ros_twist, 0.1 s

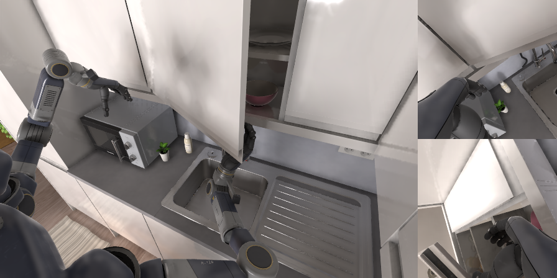R 560 -259 554, -7 17 98, 79 -59 16, 59, tips 15 10 124, 21 84 126, 4 85 125, -12 85 122, -27 87 110. L 534 226 556, 4 -6 -100, -100 2 -4, 96, tips 15 12 123, 21 -106 124, 4 -106 125, -13 -107 122, -28 -104 102. Camera 78 -449 949, 67 40 -63, 47 -88 -6

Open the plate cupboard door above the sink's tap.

right_twist: {linear: {x: -0.104, y: 0.183, z: 0.045}, angular: {x: -0.17, y: -0.33, z: 0.13}}
right_gripper: {position: 0.062}
right_thumb: {thumb_x: 0.003, thumb_y: 0.016, thumb_z: 0.003}
right_index: {index_x: 0.000, index_y: 0.000, index_z: 0.000}
right_middle: {middle_x: 0.000, middle_y: 0.000, middle_z: 0.000}
right_ring: {ring_x: 0.000, ring_y: 0.000, ring_z: 0.000}
right_little: {little_x: 0.000, little_y: 0.000, little_z: 0.000}
left_twist: {linear: {x: 0.000, y: 0.000, z: 0.000}, angular: {x: 0.00, y: 0.00, z: 0.00}}
left_gripper: {position: 0.096}
left_thumb: {thumb_x: 0.000, thumb_y: 0.000, thumb_z: 0.000}
left_index: {index_x: 0.000, index_y: 0.000, index_z: 0.000}
left_middle: {middle_x: 0.000, middle_y: 0.000, middle_z: 0.000}
left_ring: {ring_x: 0.000, ring_y: 0.000, ring_z: 0.000}
left_little: {little_x: 0.000, little_y: 0.000, little_z: 0.000}
